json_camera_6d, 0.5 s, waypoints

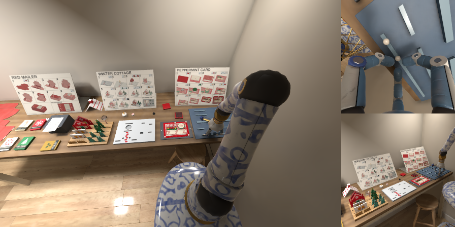R 273 131 800, 0 62 79, 82 -45 35, 18, tips 0 -17 132, 15 8 132, -15 8 133. Base. Head -5 49. Camera 726, 0 -65 -76
{"arm": {"position": [0.273, 0.131, 0.800], "rotation": [-0.571, -0.648, 0.504, 0.821, -0.449, 0.352], "gripper": 0.018, "thumb": [0.000, -0.017, 0.132], "index": [0.015, 0.008, 0.132], "middle": [-0.015, 0.008, 0.133]}, "base": [0.000, 0.000, 0.000], "head": [-0.086, 0.858]}

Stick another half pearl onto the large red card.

{"arm": {"position": [0.273, 0.141, 0.810], "rotation": [-0.568, -0.653, 0.501, 0.823, -0.449, 0.347], "gripper": 0.018, "thumb": [0.000, -0.015, 0.132], "index": [0.014, 0.008, 0.132], "middle": [-0.014, 0.008, 0.133]}, "base": [0.000, 0.000, 0.000], "head": [-0.086, 0.858]}
